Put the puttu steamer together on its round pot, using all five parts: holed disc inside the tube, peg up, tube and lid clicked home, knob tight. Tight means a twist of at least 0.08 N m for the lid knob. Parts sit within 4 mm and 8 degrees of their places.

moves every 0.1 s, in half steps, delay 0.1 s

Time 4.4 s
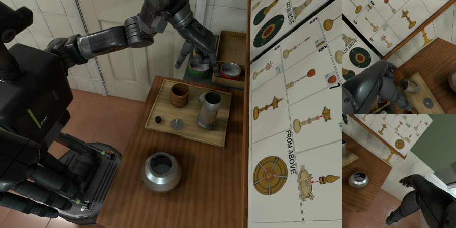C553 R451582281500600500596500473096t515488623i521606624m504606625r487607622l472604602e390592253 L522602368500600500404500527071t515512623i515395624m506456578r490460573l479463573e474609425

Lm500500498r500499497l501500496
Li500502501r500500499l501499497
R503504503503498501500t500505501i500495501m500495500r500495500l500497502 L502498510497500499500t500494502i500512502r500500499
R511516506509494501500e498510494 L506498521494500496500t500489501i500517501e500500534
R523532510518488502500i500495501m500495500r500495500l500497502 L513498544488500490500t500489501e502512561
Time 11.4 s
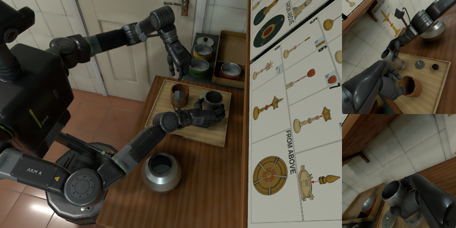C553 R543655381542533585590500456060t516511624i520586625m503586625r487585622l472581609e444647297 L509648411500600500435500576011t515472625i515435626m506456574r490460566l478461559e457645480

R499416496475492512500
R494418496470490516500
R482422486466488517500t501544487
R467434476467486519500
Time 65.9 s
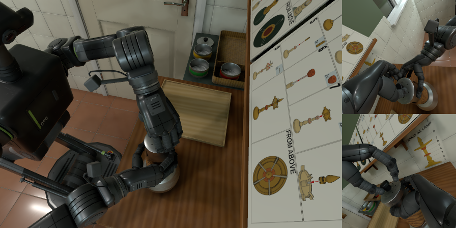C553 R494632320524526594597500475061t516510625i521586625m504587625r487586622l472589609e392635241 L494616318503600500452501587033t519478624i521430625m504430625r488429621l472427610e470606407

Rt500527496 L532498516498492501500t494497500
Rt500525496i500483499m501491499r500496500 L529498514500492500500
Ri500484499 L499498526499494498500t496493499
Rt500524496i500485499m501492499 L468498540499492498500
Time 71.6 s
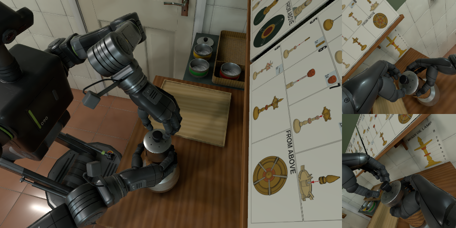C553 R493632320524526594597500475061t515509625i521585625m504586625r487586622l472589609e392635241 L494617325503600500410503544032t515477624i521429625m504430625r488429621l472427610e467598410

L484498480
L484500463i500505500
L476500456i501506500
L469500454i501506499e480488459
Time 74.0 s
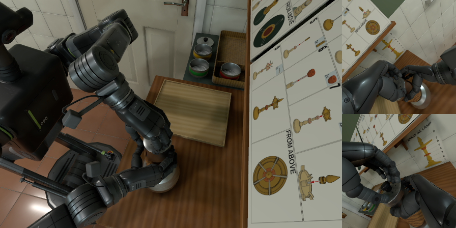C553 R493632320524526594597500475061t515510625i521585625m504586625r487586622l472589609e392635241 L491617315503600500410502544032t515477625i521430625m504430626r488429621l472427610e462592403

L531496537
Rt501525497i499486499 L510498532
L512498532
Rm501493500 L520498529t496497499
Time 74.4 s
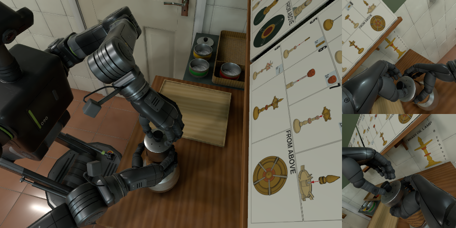C553 R493632321524526594597500475061t515510625i521586625m504586625r487586622l472589609e392635241 L496617320503600500410502544035t518480625i521430625m504430625r487430622l472427610e464592407

Rt501526496i500485499 L519498527t495495499
Rt501529495i500484498m500492499 L488500524t497494499
Rt501530495 L453500518
Ri499484499r500496499 L452498499t501500500
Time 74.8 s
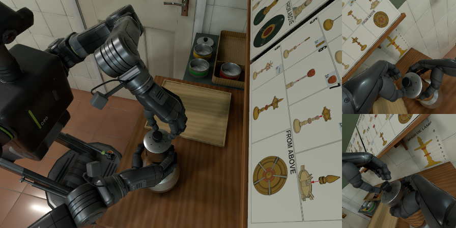C553 R493632320524526594597500475061t515509625i521585625m504586625r487586622l472589609e392635241 L496617325503600500410503544031t513476624i521430625m504430625r487430622l472427610e465593411

L474498482
L482500464
L477500457t501501500i500505500
L469500452i500505500e479490452
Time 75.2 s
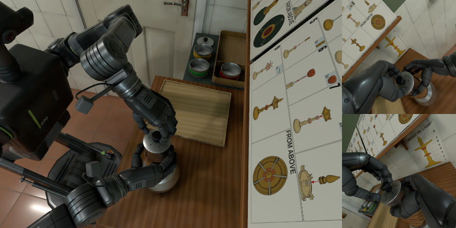C553 R493632320524526594597500475061t515509625i521585625m504586625r487585621l472589609e392635241 L491617321503600500410503543033t514476624i521428625m504428626r487430622l472427610e464592410

L471500453i500502500
L507498480i500500499m500504499
L547498510i500499500m500501500
L553496533
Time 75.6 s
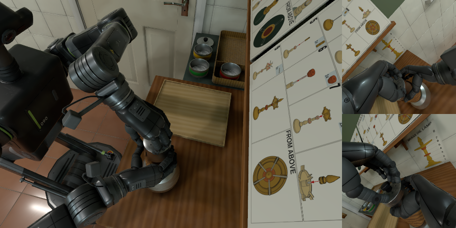C553 R493632320524526594597500475061t515510625i521585625m504586625r487586621l472589609e392635241 L490617314503600500410503544031t515477624i521431625m504430625r487429622l472427610e461591402

L530498538
L510498532
L512498532
L520498529t495498500
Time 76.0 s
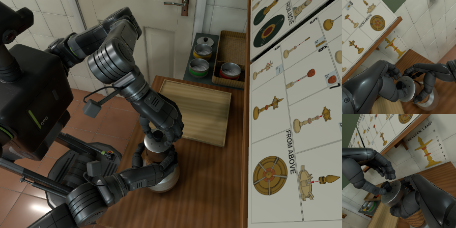C553 R493632321524526594597500475061t515510625i521586625m504587625r487586621l472589609e392635241 L496617320503600500410503544035t519480625i521430626m504430625r487430622l472427610e464593407

Rt501528495r501495500 L521498526t495496500
L501498519t496495500
Rt500527496i500484499 L475498507t499496500
L464498490t501499500
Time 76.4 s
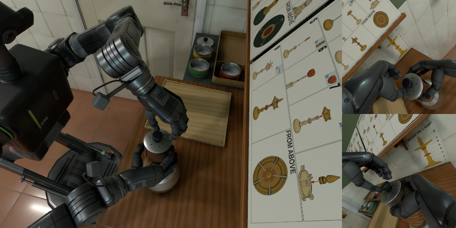C553 R493632321524526594597500475061t515510625i521585625m504586625r488586621l472589609e392635241 L497617324503600500410503544031t513476625i521430626m504430625r487430622l472427610e465593411

L472498477t502501500
L486498480
L495498491
hold
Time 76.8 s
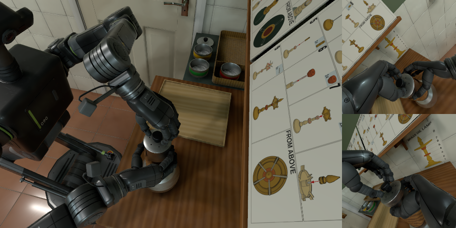C553 R493632320524526594597500475061t515509625i521585626m504586625r488585621l472589609e392635241 L493617321503600500410503544032t515477625i521430626m504430625r487430622l472427610e464593408

Rt501529495i499484498 Lt500496500i500503500m500503500r500503500l500502500
Lt500490500i500509500m500509500r500509500l500508500
Lt500495500i500505500m500503500r500506500l500507500
Lt501489497i500505499m500503499r500506500l500507500
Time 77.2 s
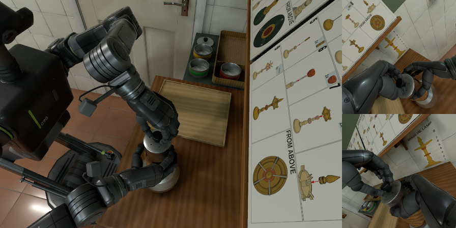C553 R493632320524526594597500475061t515509625i521585625m504586625r488585621l472589609e392635241 L493617321503600500410503544022t515472625i521435626m504435626r487436622l472433610e464593408

Lt502475491i499510496m500505497r500502500
Lt504467486i499516494m500509496
Rt500526496i500485499r500496500 Lt502475490i499513495m501507497
Lt503473489i500515495m501508497
Rt500524496i500486499m501493499 Lt503470487i499517494m501510496
Rt500523497 Lt504466484i499519493m501511496
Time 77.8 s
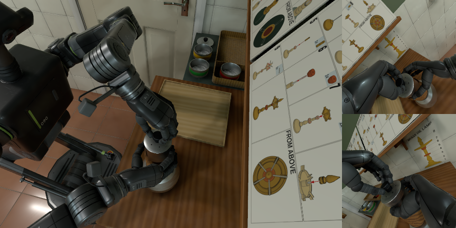C553 R493632320524526594597500475061t515510625i521586625m504586625r487586621l472589609e392635241 L493617321503600500410502544018t515468624i521435625m504434625r487438622l472437610e464593408

hold
Lt504465483i499521492m501513495r500503500l500502500
L499498503500508500500e498496507
Rt500526496i500485499m500492499 L500498504500526500500e508504514
Rt500527496 L500498504502540499500
Rt501528496i499484499 L501498504500546500500
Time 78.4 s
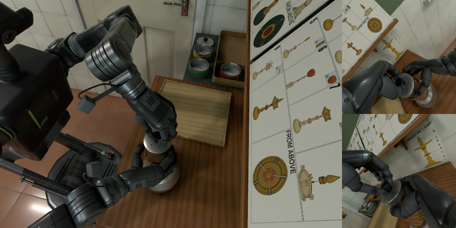C553 R493632320524526594597500475061t515510625i521586625m504586625r487586621l472589609e392635241 L493617321503600500415502553018t517468624i521435625m504435625r487441622l472438610e464592409

L500498504500548500500
L499498503500548500500t500465483
L499498503502548499500
L499498503500546500500
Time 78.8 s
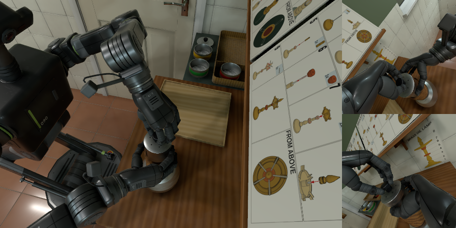C553 R493632320524526594597500475061t515510625i521586625m504586625r487586621l472589609e392634241 L493617321503600500436502577018t519468624i520435625m504436625r487441622l472439610e468597413

L499498503500546500500
L500498504500548500500t498466484
L499498503500542500500
R499498503500500500500 L499498503500498500500t496465484i500522492
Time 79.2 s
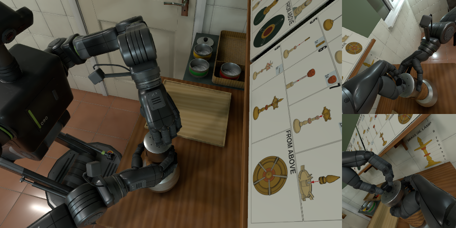C553 R493632320524526594597500475061t515510625i521586625m504586625r487586621l472589609e392634241 L493617321503600500465501594017t521468624i520435625m504437625r487441622l472439610e471603414

hold
hold
Rt500529495 Lt494466484
hold
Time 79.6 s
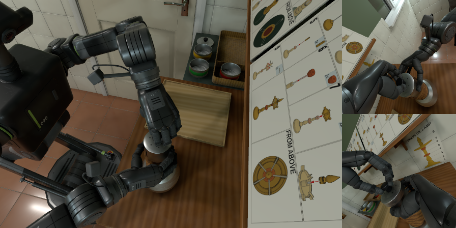C553 R493632320524526593597500475061t515510625i521586625m504586625r487586621l472589609e392634241 L493617321503600500457501590017t520468624i521435625m504436625r487441622l472439610e470602414

Lt498470487i499520493m501511496
L497498503500498500500t497485495i499509497m500505498
Rt500526496i500485499 L499498503500494500500t501500500i499500500m500501500
Rt500512499i500493500m500497500r500498500 Lt500501500i500499500m500499500r500499500l500499500
R498496501t500499500i500501500m500501500r500501500 Lt500501500i500498500m500498500r500498500l500498500
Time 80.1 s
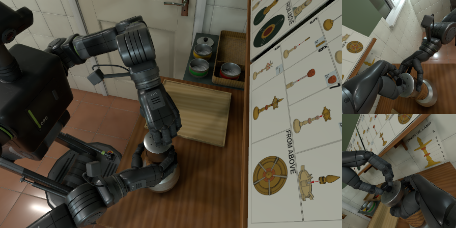C553 R493632320524526593597500475061t515510625i521586625m504586625r487586621l472589609e392634241 L493617321503600500455501589019t519469624i521434625m503435625r487441622l472439610e470602414

R497496499l500501500 Lt500501500i500498500m500497500r500497500l500497500
Rt500499500i500502500m500502500r500502500l500502499 Lt500503500i500496500m500496500r500495500l500495500
Rt500499500i500502500m500502500r500503500l500503499 Lt497511500i500491500m500491500r500486500l499487500
Rt500497500i500504500m500504500r500504500l500504499 L497498503t495518499i500487500m500487500l499483500
